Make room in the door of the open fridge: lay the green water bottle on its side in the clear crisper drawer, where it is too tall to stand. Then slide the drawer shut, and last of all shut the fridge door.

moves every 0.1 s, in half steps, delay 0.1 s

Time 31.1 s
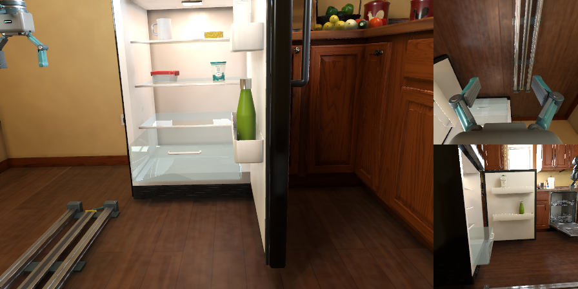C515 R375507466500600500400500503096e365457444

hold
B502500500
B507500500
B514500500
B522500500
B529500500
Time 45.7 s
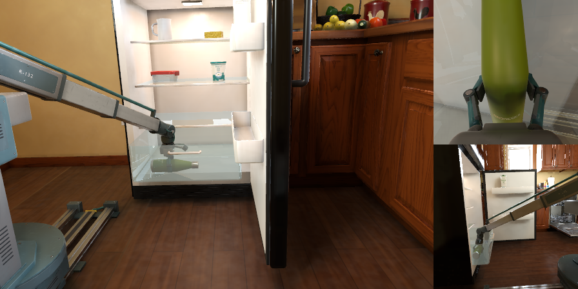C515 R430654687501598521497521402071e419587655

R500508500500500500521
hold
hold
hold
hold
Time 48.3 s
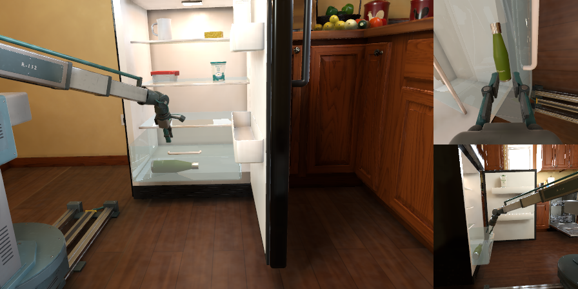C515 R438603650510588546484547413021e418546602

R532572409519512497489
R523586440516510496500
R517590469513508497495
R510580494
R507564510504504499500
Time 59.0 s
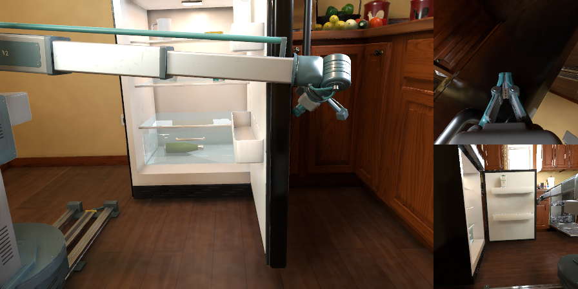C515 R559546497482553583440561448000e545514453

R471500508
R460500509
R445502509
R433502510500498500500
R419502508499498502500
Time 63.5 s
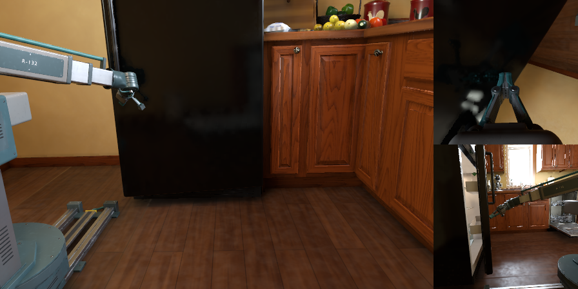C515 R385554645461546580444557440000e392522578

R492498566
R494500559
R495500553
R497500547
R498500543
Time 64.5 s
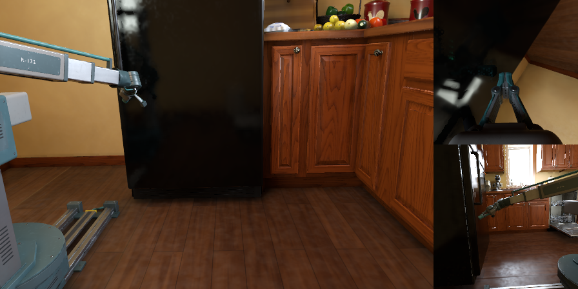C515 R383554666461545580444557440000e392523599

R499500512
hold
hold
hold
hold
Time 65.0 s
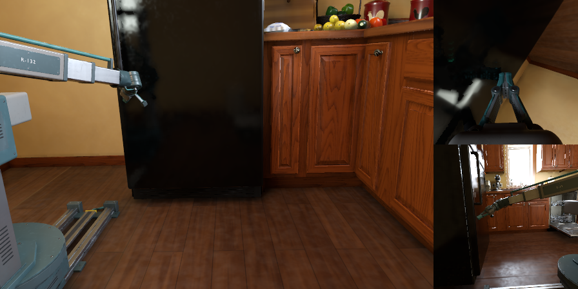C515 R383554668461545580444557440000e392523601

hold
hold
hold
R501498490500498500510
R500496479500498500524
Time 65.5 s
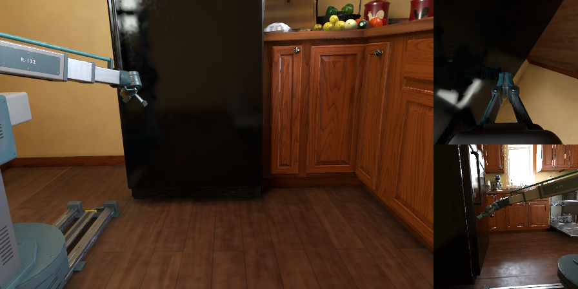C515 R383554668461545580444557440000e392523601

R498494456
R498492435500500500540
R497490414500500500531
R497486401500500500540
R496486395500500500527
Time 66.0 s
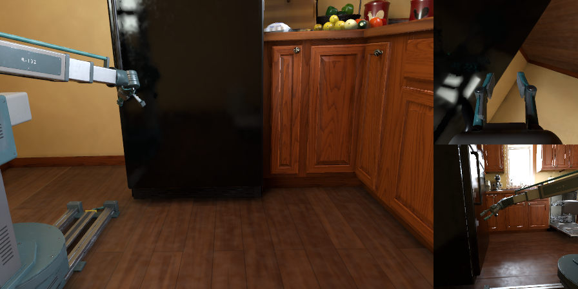C515 R382552656460545580444557440052e391522592

R497486393500500500531
R497488399
R498488412500500500518
R498492435
R498494456
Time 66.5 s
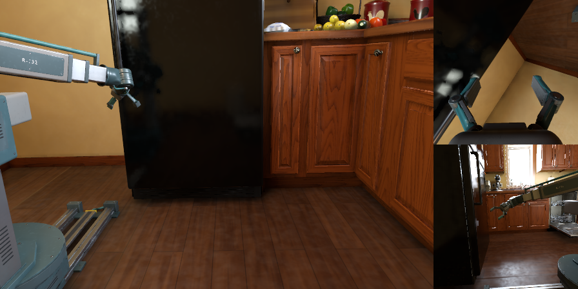C515 R382549633461545580444558440096e389518569

R498498477
hold
hold
hold
hold
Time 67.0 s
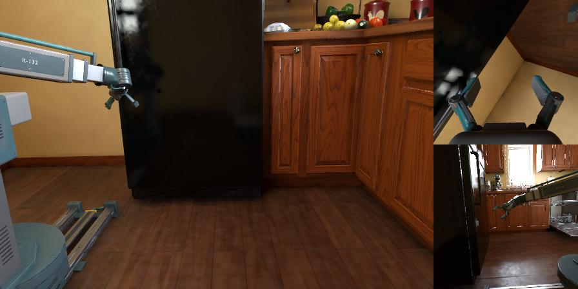C515 R381549630461545580444558440096e388518566

hold
hold
hold
hold
hold
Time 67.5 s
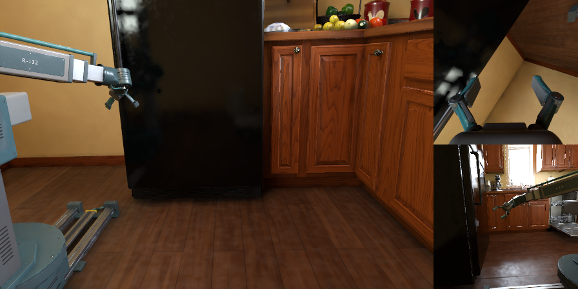C515 R381549630461545580444557440096e388518566

done
